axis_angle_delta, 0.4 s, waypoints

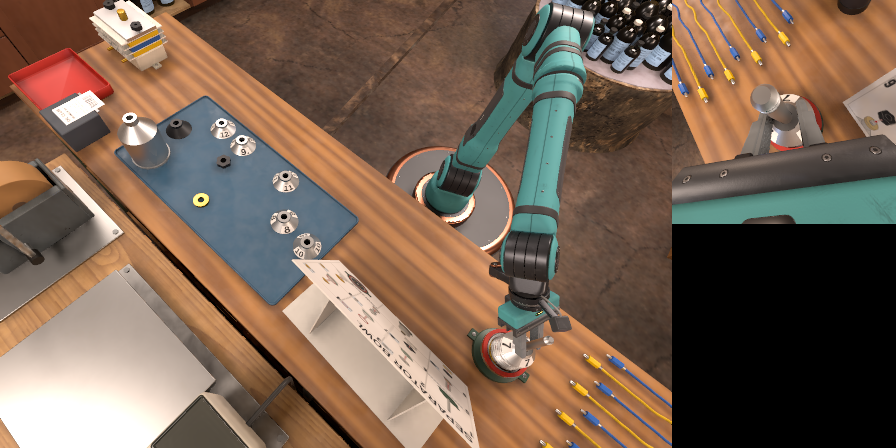R 509 522 134, 7 64 -76, 99 -11 0, 30. Base. Camera 961 377 874, -31 -35 -88, -84 53 8

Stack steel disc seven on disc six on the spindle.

position: 0.0 0.0 0.0; rotation: 0.77 -0.60 -0.23 0.1; gripper: 2.1
base: 0.0 0.0 0.0
